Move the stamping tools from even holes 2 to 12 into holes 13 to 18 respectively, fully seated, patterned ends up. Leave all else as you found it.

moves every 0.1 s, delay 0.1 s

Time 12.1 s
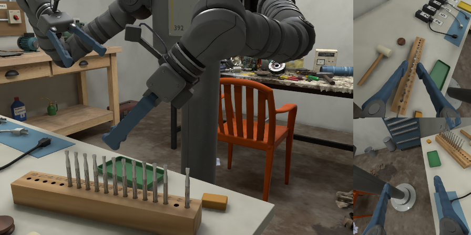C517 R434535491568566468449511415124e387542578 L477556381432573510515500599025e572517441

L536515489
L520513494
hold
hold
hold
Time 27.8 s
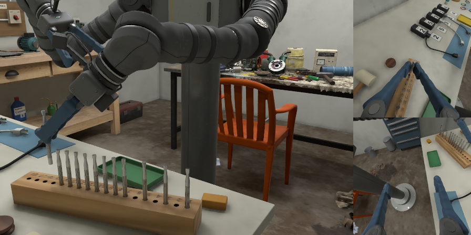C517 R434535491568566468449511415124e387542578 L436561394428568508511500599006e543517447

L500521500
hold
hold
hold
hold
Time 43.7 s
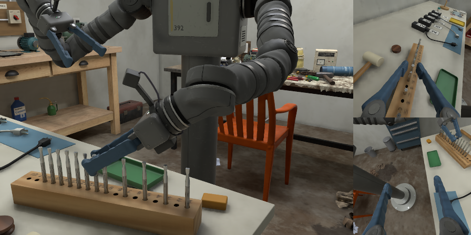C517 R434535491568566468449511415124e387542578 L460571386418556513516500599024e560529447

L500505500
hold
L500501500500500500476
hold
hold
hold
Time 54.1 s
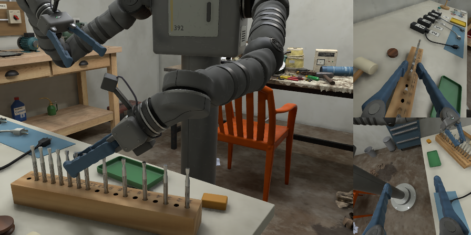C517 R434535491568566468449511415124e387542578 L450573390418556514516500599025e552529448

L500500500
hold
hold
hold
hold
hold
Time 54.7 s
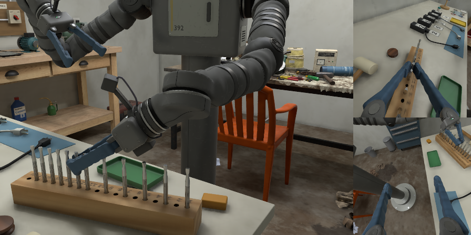C517 R434535491568566468449511415124e387542578 L450573390418556514516500599007e552529448

L500490500
L500478500
L500460499
L500445500
L500434500
L499430501
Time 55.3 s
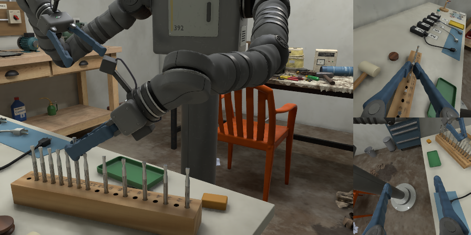C517 R434535491568566468449511415124e387542578 L450563389418556513516500599007e555526446

L493434503500500500500
L483443506500499500500e497472492
L467459512500497500500
L451474517500496501500
L440488520500495501500
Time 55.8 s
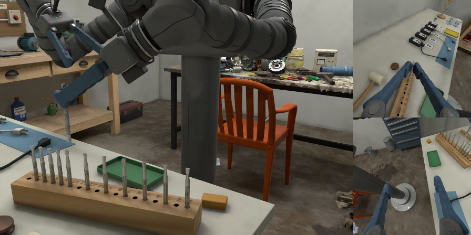C517 R434535491568566468449511415124e387542578 L446538391418556512515500599007e556516442

L437497521500494501500
L447505518
L461509513499496500500
L478509507499497500500
hold
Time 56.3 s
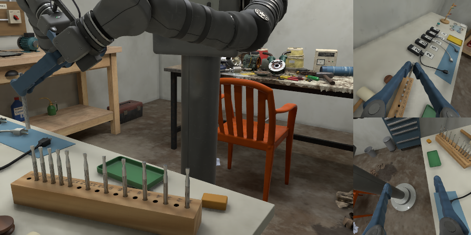C517 R434535491568566468449511415124e387542578 L424537398417556508509500600007e541513446

hold
hold
hold
hold
L500507500
L500516500
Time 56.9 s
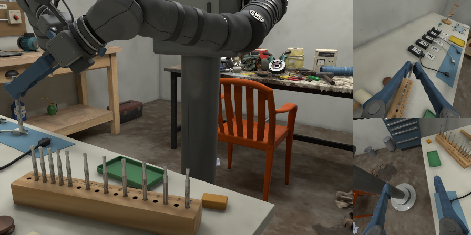C517 R434535491568566468449511415124e387542578 L422538399417556506507500600007e540513447

L500530500
L500540500
L500549500
L500550500
L501544500
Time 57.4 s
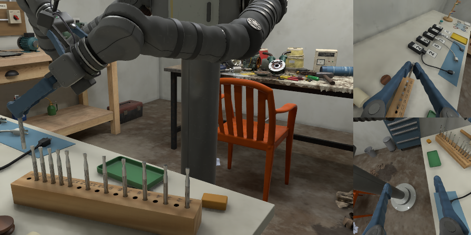C517 R434535491568566468449511415124e387542578 L422549399417556506508500600007e539518449

L500533500
L500520500
hold
hold
hold
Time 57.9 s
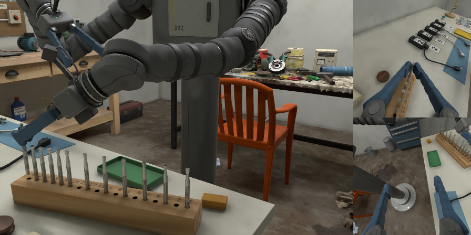C517 R434535491568566468449511415124e387542578 L422562399417556506507500600007e537523452

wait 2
L501501500
L501502500
L501504499
L500505499
L500506500
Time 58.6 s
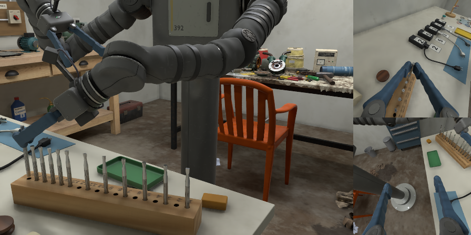C517 R434535491568566468449511415124e387542578 L422563399417556506507500600007e537524452

L500507500
L500507500
L500507500
L500507500
L500507500
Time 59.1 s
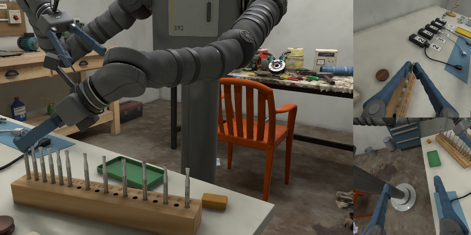C517 R434535491568566468449511415124e387542578 L422565399417556506507500600007e536524453

L500508500
L500508500
L500508500
L500507500
L500507500
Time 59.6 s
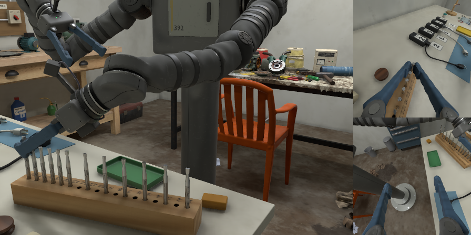C517 R434535491568566468449511415124e387542578 L422569399417556506507500600007e535525454

L500507500
L500507500
L500507500
L500507500
L500507500
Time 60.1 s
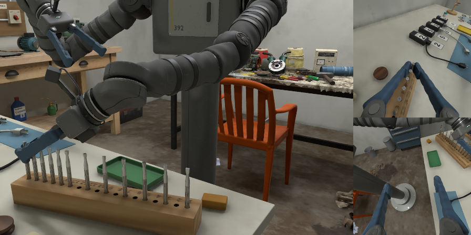C517 R434535491568566468449511415124e387542578 L422571399417556506507500600007e534525454

L500506500
L500504500
hold
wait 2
L500501500500500500518
L500499500
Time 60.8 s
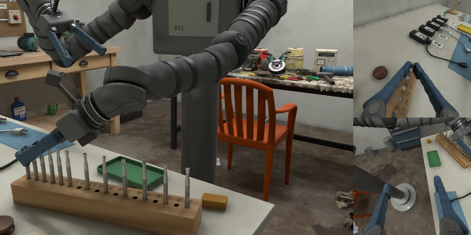C517 R434535491568566468449511415124e387542578 L422573399417556506507500600006e533525455

L500498500
L500495500
L501488500
L501479500500500500540
L501464500500500500540
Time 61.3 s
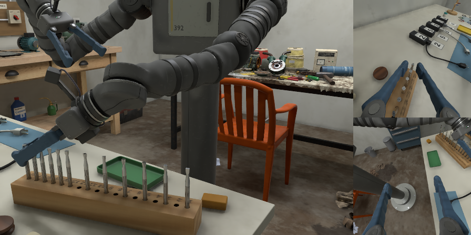C517 R434535491568566468449511415124e387542578 L422571399417556506507500600030e534525454

L502451502500500500540e519487485
L510446508500500500540
L521449518500500500540
L534460529500501500526
L543469538501501500500
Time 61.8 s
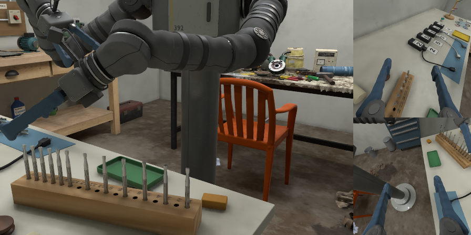C517 R434535491568566468449511415124e387542578 L425552401417556505506501600123e544523449

L549477542
L549481543
L542485537e556498493
L532489528e547480490
L519493517e532475490
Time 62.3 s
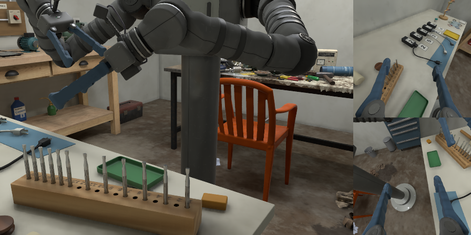C517 R434535491568566468449511415124e387542578 L444543418417556505506501600124e574525443

L510497508
hold
hold
hold
hold
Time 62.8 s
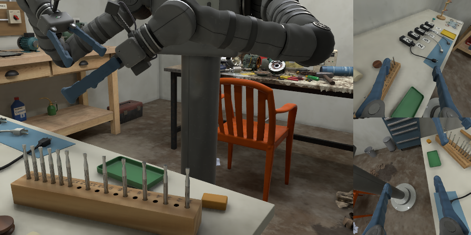C517 R434535491568566468449511415124e387542578 L446542420417556506507500600124e579520442

hold
hold
hold
hold
hold
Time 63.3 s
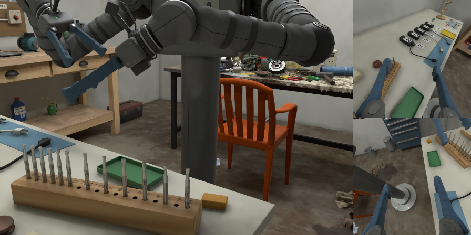C517 R434535491568566468449511415124e387542578 L446542420417556506507500600124e578520442

hold
hold
hold
hold
hold
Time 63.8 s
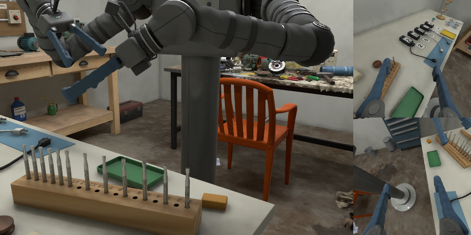C517 R434535491568566468449511415124e387542578 L446542420417556506507500600124e578520442

done
